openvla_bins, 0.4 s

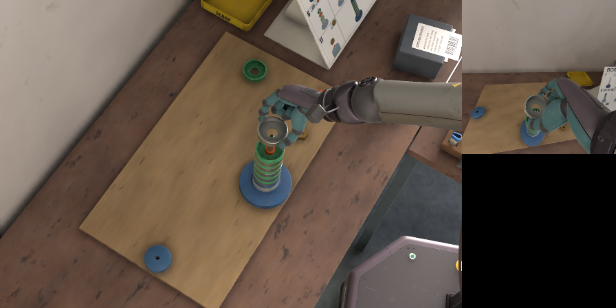R 82 -48 1354, -43 61 67, -55 -76 34, 35, tips 15 12 124, 15 79 126, 7 46 63, -10 43 56, -22 42 51. Camera 1500, 1 -42 -91

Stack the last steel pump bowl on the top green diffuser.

128 141 156 128 128 128 53 128 128 128 128 128 128 128 128 128 128 128 128 128 128 128
